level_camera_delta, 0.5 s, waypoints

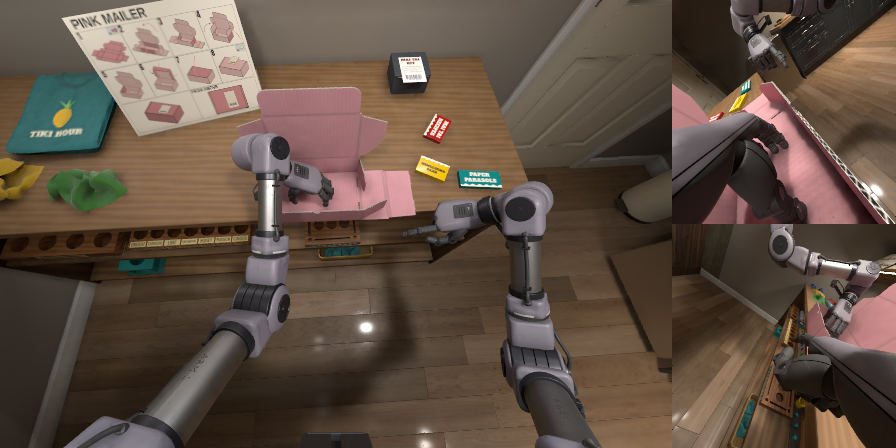R 269 647 223, -7 100 1, -100 -7 6, 0, tips 41 83 84, 30 143 97, 5 40 64, -11 38 59, -27 36 55. L -73 649 325, 0 100 -2, -100 0 -1, 72, tips 14 -3 125, 24 -89 126, 5 -92 125, -15 -94 122, -38 -93 108. Base. Head 0 69. Camera 1526, 0 93 37, 100 0 0

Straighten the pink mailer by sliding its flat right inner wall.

R504488529497509493500t500500500i500501500m500500500r500500500l500500500 L500512492498501502505t501503500i500496500m500499501r500500500l500500500 B500500500
